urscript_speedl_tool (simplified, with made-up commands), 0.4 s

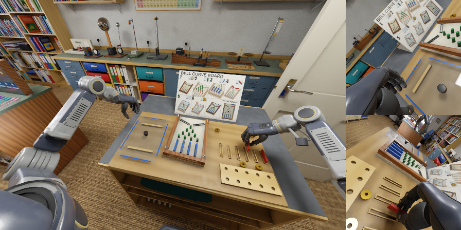R 372 488 355, -4 100 1, -92 -4 39, 1, tips 15 37 124, 23 53 126, 6 54 125, -10 40 60, -21 40 55. L -218 411 490, 0 100 0, -60 0 -80, 39, tips 15 -20 124, 21 -74 125, 4 -74 125, -12 -74 122, -28 -76 109. Base. Camera 563, 0 65 76, 100 0 0

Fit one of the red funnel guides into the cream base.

right: speedl(in_tool([-0.047, 0.186, -0.033, 0.01, -0.03, 0.72]), a=5)
right: rq_move(255)
right: set_thumb([0.000, 0.000, 0.000])
right: set_index([0.000, 0.000, 0.000])
right: set_middle([0.000, 0.000, 0.000])
right: set_ring([0.000, 0.003, -0.007])
right: set_little([-0.001, 0.004, -0.005])
left: speedl(in_tool([0.000, 0.000, 0.000, 0.00, 0.00, 0.00]), a=5)
left: rq_move(150)
left: set_thumb([0.000, 0.000, 0.000])
left: set_index([0.000, 0.000, 0.000])
left: set_middle([0.000, 0.000, 0.000])
left: set_ring([0.000, 0.000, 0.000])
left: set_little([0.000, 0.000, 0.000])
set_base([0.000, 0.000, 0.000])
